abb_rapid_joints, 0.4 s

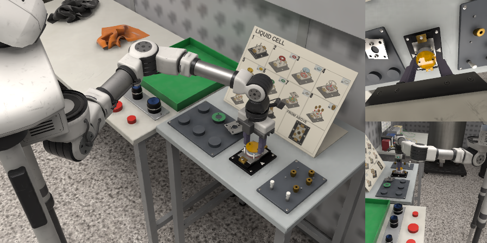R joints -41 97 94 95 84 85 111, 776 -58 63, 0 0 -100, 27 -96 0, 49. Torso joints 593. Base. Camera 188 -878 1006, 30 70 -64, 91 -42 -4
MoveAbsJ [-41.0,96.6,94.2,94.8,83.7,85.3,111.3], vmax, fine, tool0;
g_MoveTo 49.1;
Set_torso [592.7];
Set_base [0.0,0.0,0.0];

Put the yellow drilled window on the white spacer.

MoveAbsJ [-40.9,95.5,95.4,94.8,84.9,84.1,111.2], vmax, fine, tool0;
g_MoveTo 47.4;
Set_base [0.1,0.0,0.0];
